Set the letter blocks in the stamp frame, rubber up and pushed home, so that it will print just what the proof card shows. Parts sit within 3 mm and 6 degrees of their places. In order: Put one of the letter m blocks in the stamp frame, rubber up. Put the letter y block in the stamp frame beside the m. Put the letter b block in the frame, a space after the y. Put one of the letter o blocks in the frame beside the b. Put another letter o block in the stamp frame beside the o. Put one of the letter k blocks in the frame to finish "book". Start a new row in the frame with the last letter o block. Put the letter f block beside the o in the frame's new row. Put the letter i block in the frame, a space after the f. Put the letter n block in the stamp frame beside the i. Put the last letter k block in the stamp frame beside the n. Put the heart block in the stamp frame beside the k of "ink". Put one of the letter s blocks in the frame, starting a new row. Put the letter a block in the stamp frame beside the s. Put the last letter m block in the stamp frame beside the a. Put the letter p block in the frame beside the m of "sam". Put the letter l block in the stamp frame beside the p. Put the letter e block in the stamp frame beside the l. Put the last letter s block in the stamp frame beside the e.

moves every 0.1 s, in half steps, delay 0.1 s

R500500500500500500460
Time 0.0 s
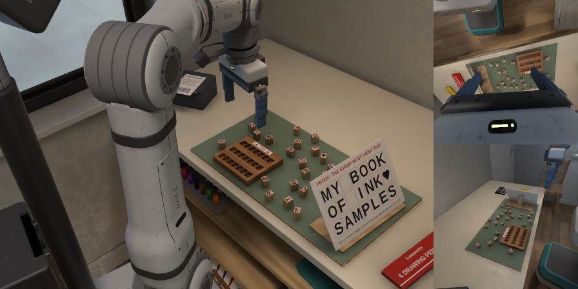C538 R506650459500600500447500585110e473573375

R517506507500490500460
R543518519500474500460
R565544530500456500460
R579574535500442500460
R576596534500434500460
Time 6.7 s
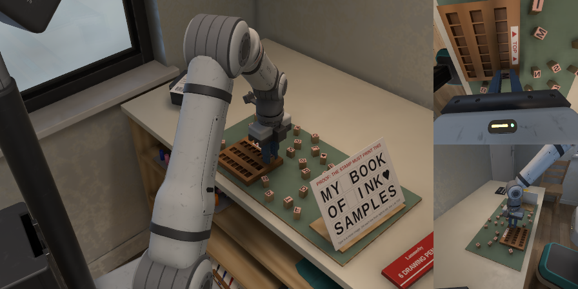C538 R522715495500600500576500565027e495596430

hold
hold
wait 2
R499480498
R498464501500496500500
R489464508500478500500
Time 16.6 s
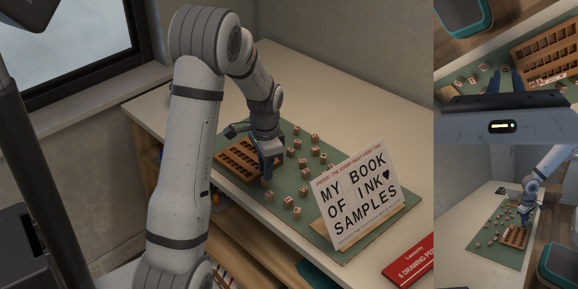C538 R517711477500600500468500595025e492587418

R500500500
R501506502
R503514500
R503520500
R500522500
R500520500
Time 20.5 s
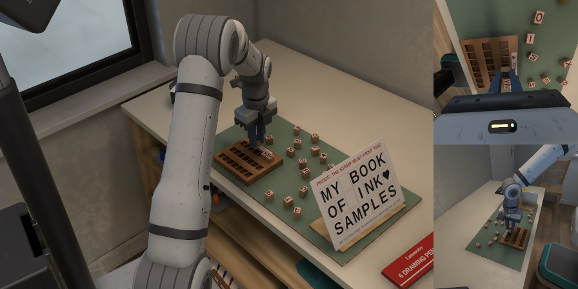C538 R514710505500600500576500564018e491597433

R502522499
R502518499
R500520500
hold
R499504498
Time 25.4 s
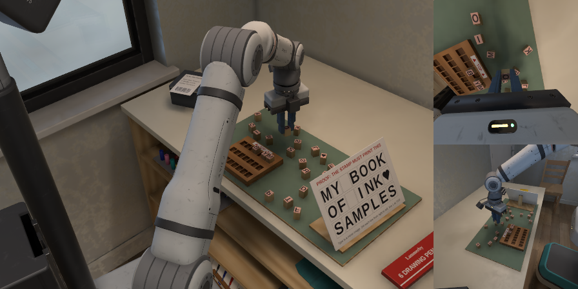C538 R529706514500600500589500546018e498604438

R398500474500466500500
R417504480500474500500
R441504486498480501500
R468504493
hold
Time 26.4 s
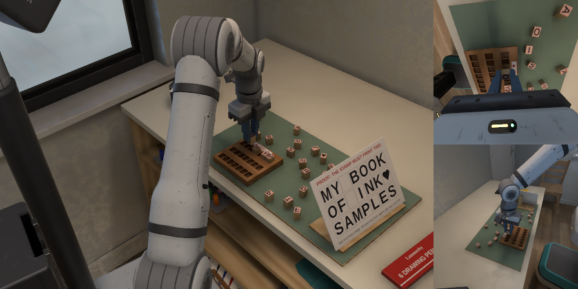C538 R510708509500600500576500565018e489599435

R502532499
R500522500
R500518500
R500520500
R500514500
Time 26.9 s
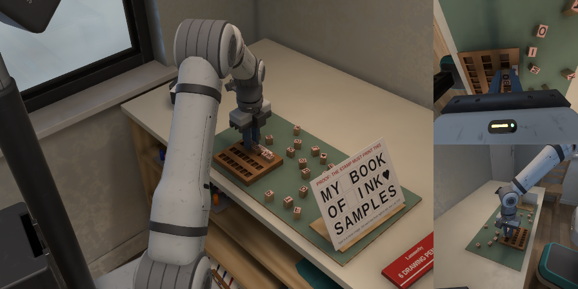C538 R510714510500600500576500565018e490601438

hold
hold
R499502498500500500512
R500500500
hold
hold
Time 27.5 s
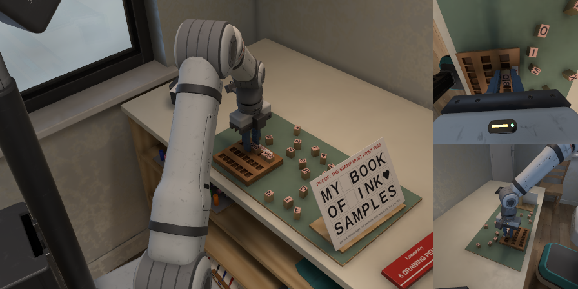C538 R510715510500600500576500565030e490601438

hold
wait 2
R499480498
R498462501500496500500
R500464514500478500500
R500482532500458500500
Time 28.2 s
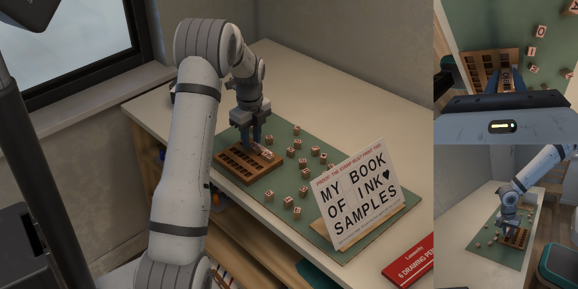C538 R510710510500600500574500567030e489600437

R501494546500436500500
R499498554500420500500
R500500559500414500500
R499502560500412500500
R499504560500412500500
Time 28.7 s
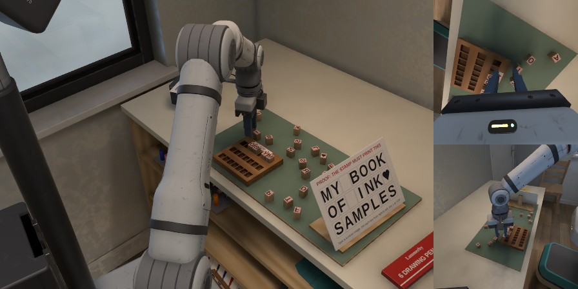C538 R510708523500600500518500598030e490608445

R499508557500414500500
R500514549501430502500
R500516534503450500500
R500510517502472499500
hold
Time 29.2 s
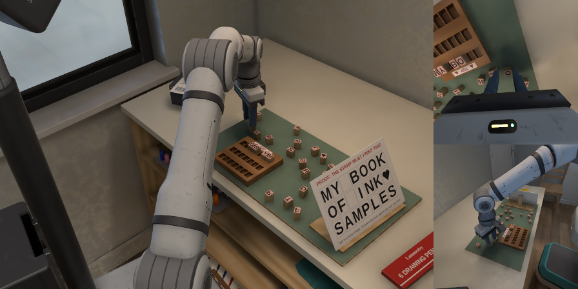C538 R510711535500600500457500590030e490618452

hold
hold
R504504499500502500497
R508510501
R506518501
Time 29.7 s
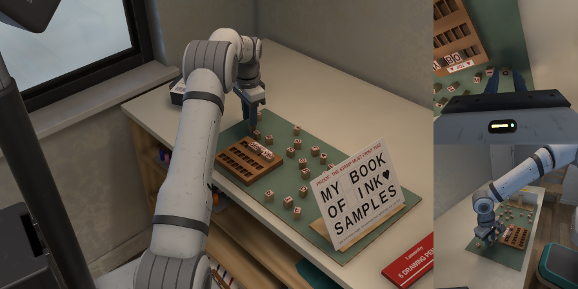C538 R511712536500600500456500590028e490619453

R502522499
R499520498
R500516500
R500512500
R500506500
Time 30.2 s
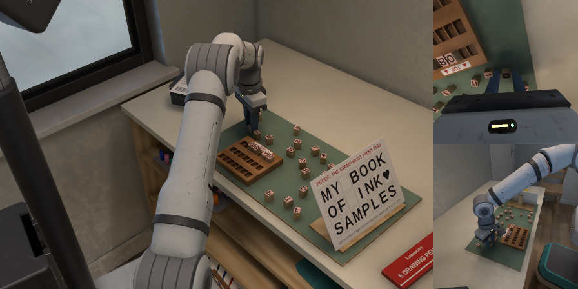C538 R511717536500600500456500590027e491621454

R500502500
R500500500500500500473
hold
R500500500
hold
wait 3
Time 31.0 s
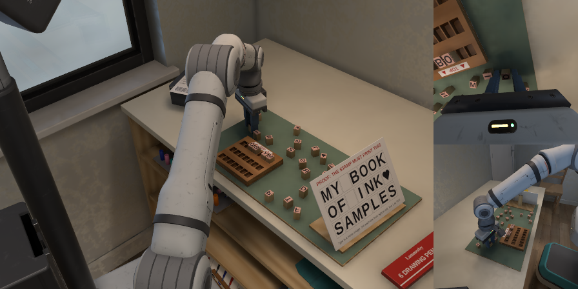C538 R511717536500600500456500590019e491621454

hold
hold
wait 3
R500468500
R499440498500504500500
R498440487500522500500
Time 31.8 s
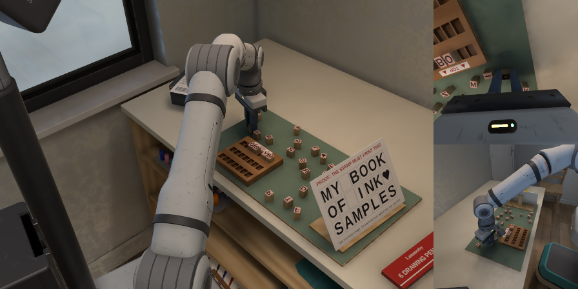C538 R511713536500600500456500590018e490618452

R496462473500544500500
R494480460500564500500
R492488451500578500500
R490494448500586500500
R490498448498588501500
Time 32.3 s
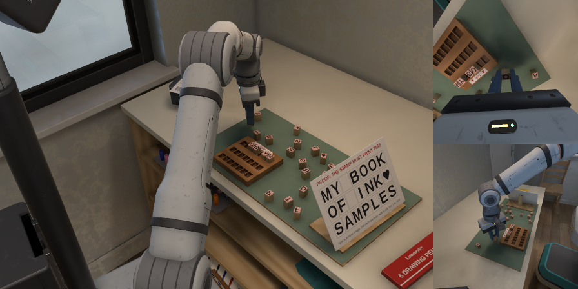C538 R509706525500600500515500599018e489607444

R491500445498588501500
R492502447500584500500
R493504459500570500500
R494504470500552500500
R497504485500528500500
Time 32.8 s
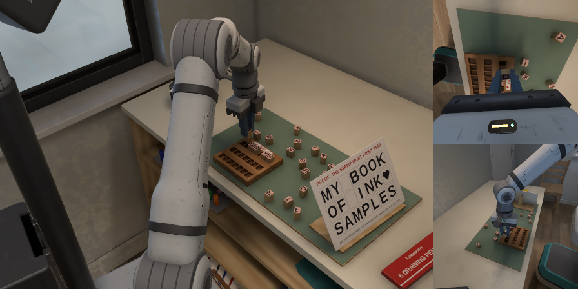C538 R507706514500600500571500570018e488600437

hold
hold
R500500500
R499502498
R500516497
R502530499
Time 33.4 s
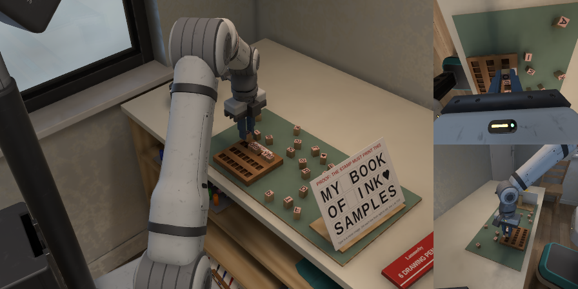C538 R507708513500600500576500565018e488600437

R501530502
R500522500
R499520498
R500520500
R500514500
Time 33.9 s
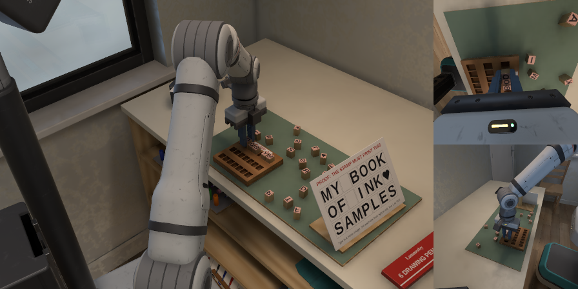C538 R507714513500600500576500565018e488603440

hold
hold
R500502500500500500512
R500500500
hold
hold
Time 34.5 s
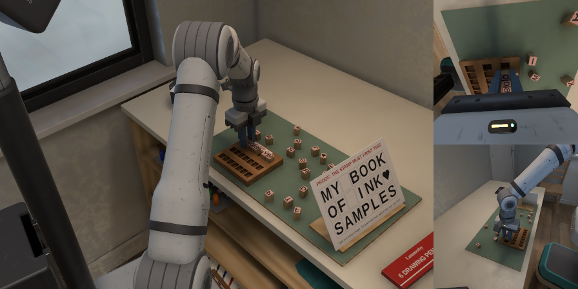C538 R507715513500600500576500565028e488603440

R499498498
hold
hold
hold
R500480500
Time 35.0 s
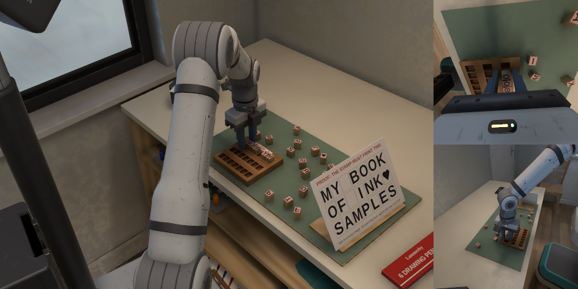C538 R507715513500600500576500565030e488602440

R504462502
R526464513500492500500
R554482528500482500500
R583496541500472500500
R599498550500466500500
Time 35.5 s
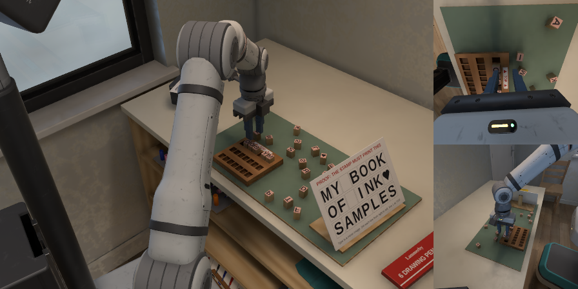C538 R517708518500600500568500573030e493605441

R609504553500464500500
R606510552500466500500
R586516542500472500500
R561516530502480499500
R532510517502488499500
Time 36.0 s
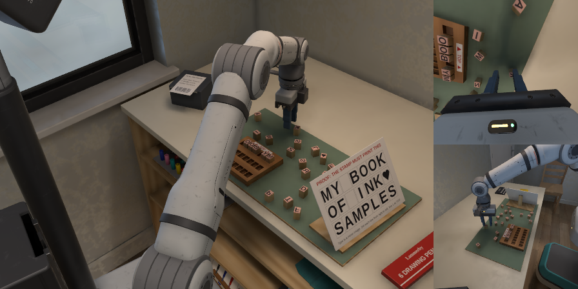C538 R541711529499600500545500589030e506622450

hold
hold
hold
R503514500
R506528498
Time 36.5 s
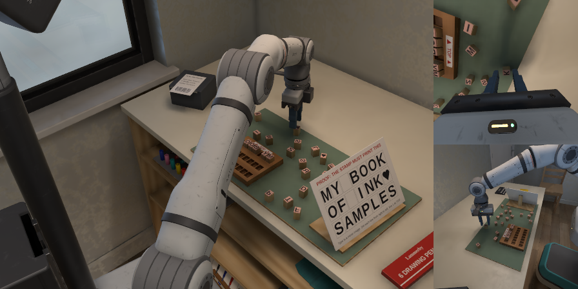C538 R543713530500600500544500590030e507624450

R504530499
R502522499500502500470
R500512500
R500506500
hold
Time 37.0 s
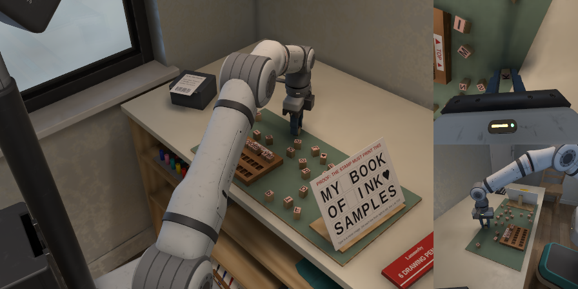C538 R544717530500600500544500590019e507626451

hold
hold
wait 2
R500470500
R494440499
R470438489500508500500
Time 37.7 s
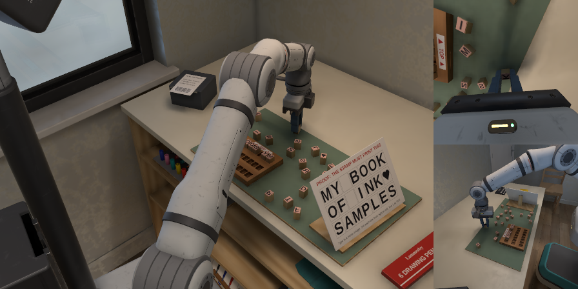C538 R543709530500600500545500589018e507623450

R439460477500518500500
R409480469499528498500
R389488461500532500500
R381496457500534500500
R384500458498536501500
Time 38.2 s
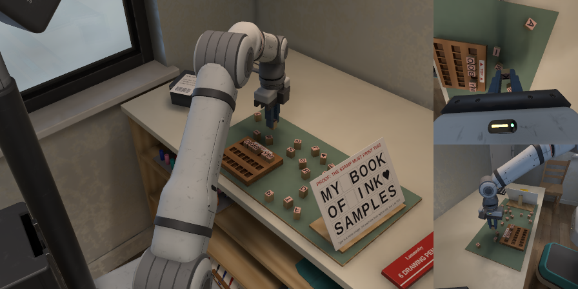C538 R516706521501600500567499574018e494607442

R404504465498530501500
R431506475498520501500
R465504486500510500500
hold
hold
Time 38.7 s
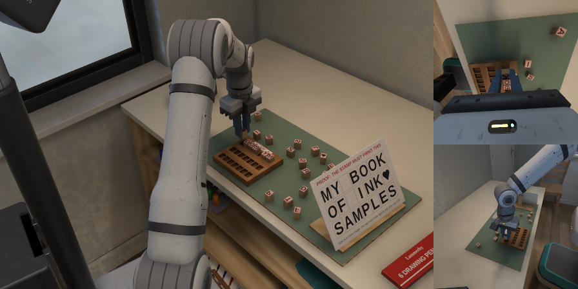C538 R504707516501600500576499565018e486601439

hold
R500516500
R500530500
R500532500
R500522500
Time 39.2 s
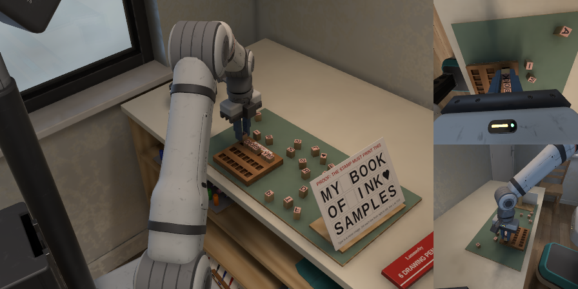C538 R504712516501600500576500565018e487603441

R500520500
R500520500
R500514500
hold
hold
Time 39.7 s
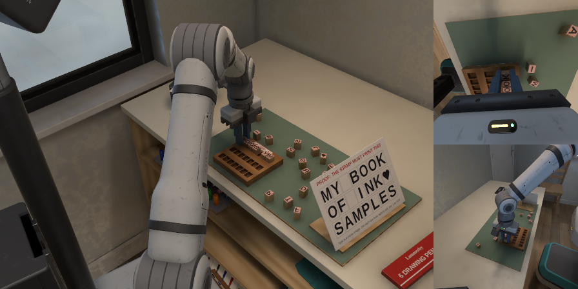C538 R504714516501600500576499565018e487604442

R500502500498502501512
R500500500
R500500500500500500500
hold
hold
hold
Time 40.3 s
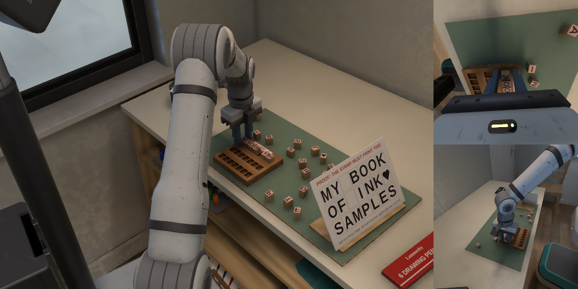C538 R504715516500600500576500565030e487604442

hold
hold
R500480500
R504462499501496502500
R530464494501478502500
R560480487501454502500
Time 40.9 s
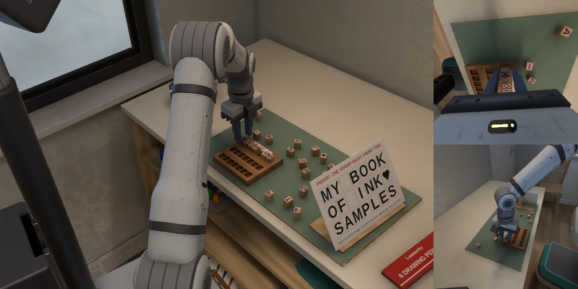C538 R506709516500600500572500569030e488602439

R589492476502430503500
R605496465503414505500
R612498450502406506500
R609500442500406507500
R602500432500406507500
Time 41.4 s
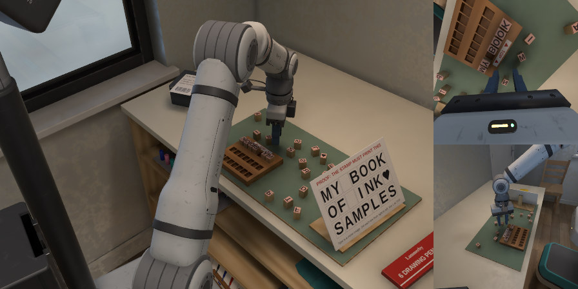C538 R535708504493600500497500600030e502602434

R595500423499404506500
R587504411498404504500
R579508407496408505500
R561512420496424505500
R541516441497444502500
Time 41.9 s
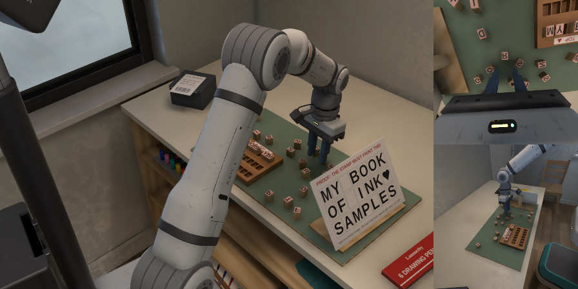C538 R554710483491599493431499572030e513601426

R520510469497470500500
hold
hold
R500500500500500500500
hold
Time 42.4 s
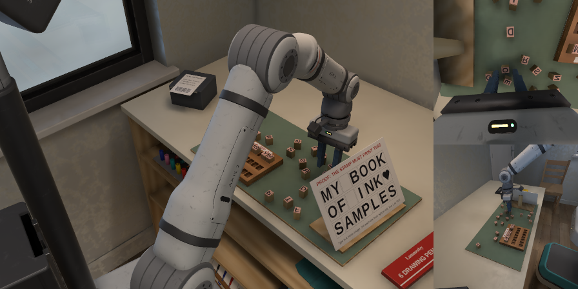C538 R557711479492599491422500562030e514601425

hold
R499514498
R498528497500502500500
R497532495
R498522497500500500470
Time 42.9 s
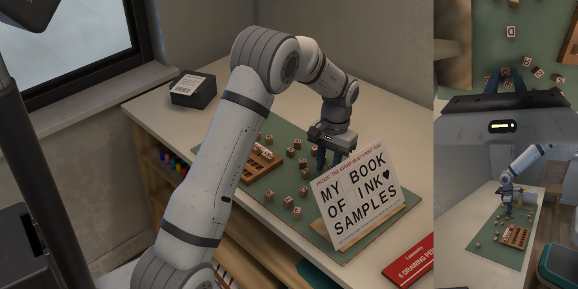C538 R557716479492599490422500563030e515602427

R499512498
hold
R500502500
hold
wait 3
R504460502
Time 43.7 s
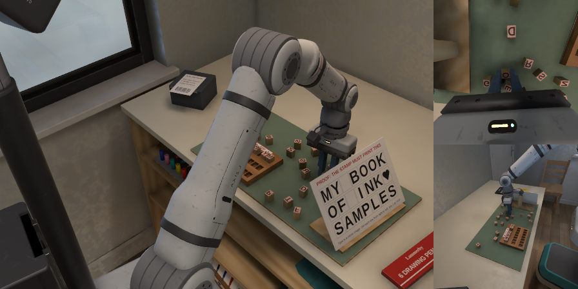C538 R556717479492599490422500563018e515603427

R503424510502498499500
R485430523502478499500
R459468536500454500500
R434494549498432501500
R416498550500416500500
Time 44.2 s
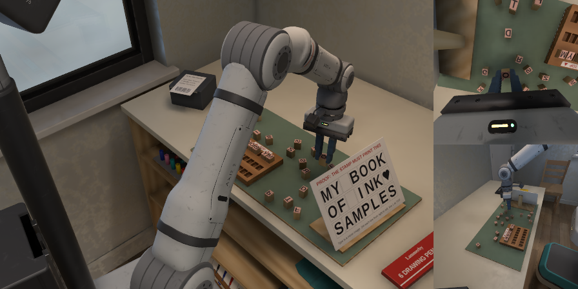C538 R549705486495599489407500537018e508599427

R400498539500408500500
R394498524500408500500
R393500505500410500500
R397502493500412500500
R416502486500428500500
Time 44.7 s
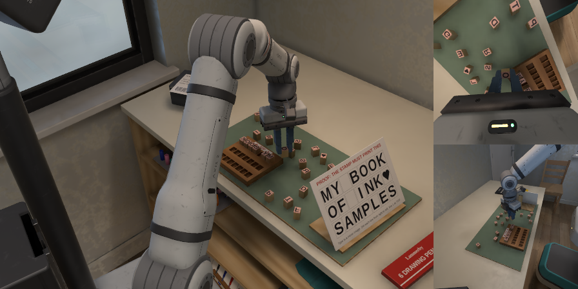C538 R525705491505599489407500464018e493593428

R441504483500448500500
R469504488500472503500
hold
hold
R501500502500500500500
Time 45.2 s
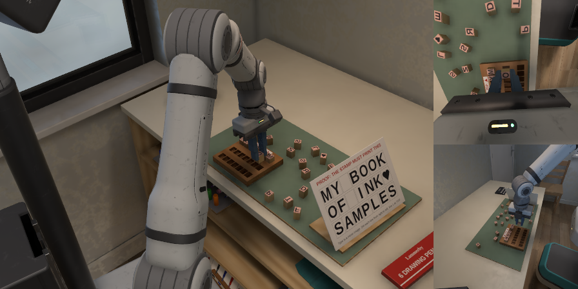C538 R515706489507599490424499435018e488591425

R500502500
R499516498
R499530498500502500500
R498530501
R498522501
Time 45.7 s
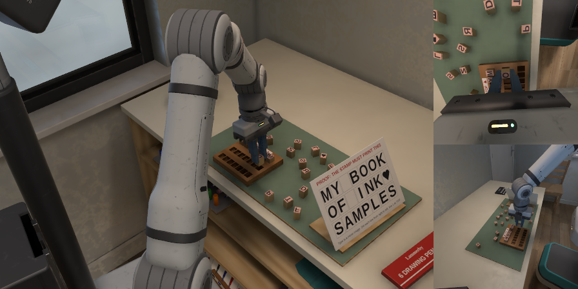C538 R514710489507599490423499436018e489593428

R499518498
R499520498
R500514500
hold
hold
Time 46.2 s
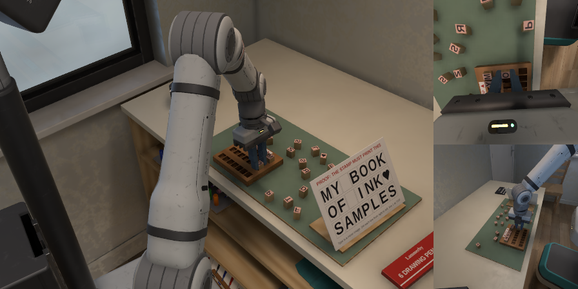C538 R514714489508599491423500436018e489594429

R500502500500500500512
R500500500
hold
hold
hold
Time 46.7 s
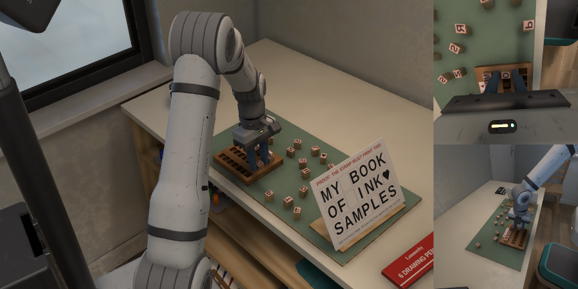C538 R514714489508599490423500436030e489594429

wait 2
R500480500
R504462495499498498500
R515464470497488495500
R529482437493476493500
R545492404490462490500
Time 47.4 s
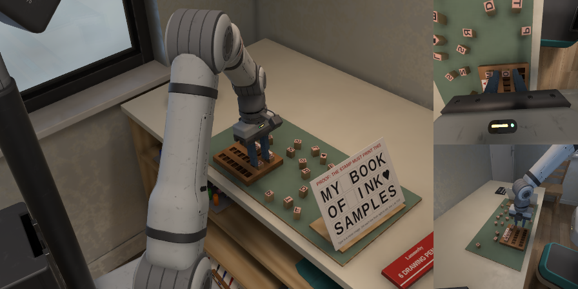C538 R516708485511599489427500431030e489589423

R555496385488454486500
R559500377487450482500
R559504382489450481500
R546510403492460486500
R533514430495470489500
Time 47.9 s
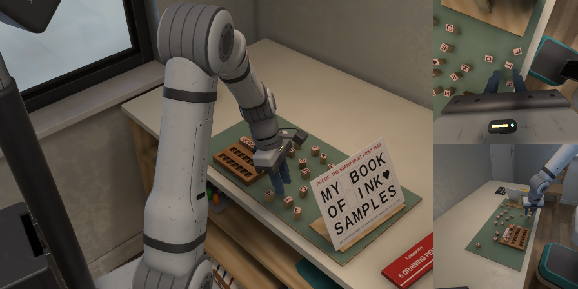C538 R530709455529595488461500408030e489581408

R518512463497484492500
hold
hold
hold
R506516498
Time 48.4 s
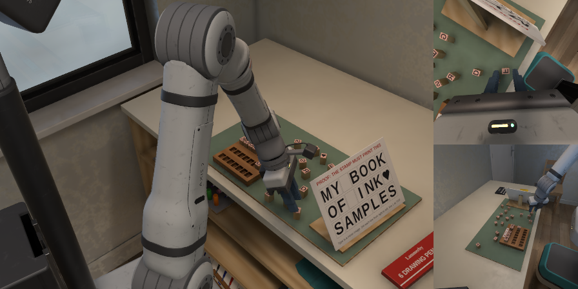C538 R534711448534594490470500404030e489581406

R512530496
R514532495
R509522496500500500470
R503512498
R503506500
